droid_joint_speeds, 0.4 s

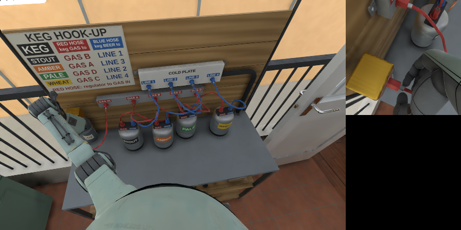R joints -43 45 59 -11 -96 136, 644 475 231, 25 57 -78, 7 -82 -57, 7, tips 22 38 129, 24 75 131, 8 52 89, -13 48 79. Torso joints 692. Base. Camera 106 -6 946, 63 -5 -78, -9 -100 0

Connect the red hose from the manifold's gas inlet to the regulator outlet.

[0.00, 0.00, 0.00, 0.00, 0.00, 0.00, 1.00, 0.000, 0.005, 0.000, 0.003, -0.019, 0.002, 0.000, 0.000, 0.000, 0.000, 0.000, 0.000, 0.000, 0.000, 0.000, 0.000]
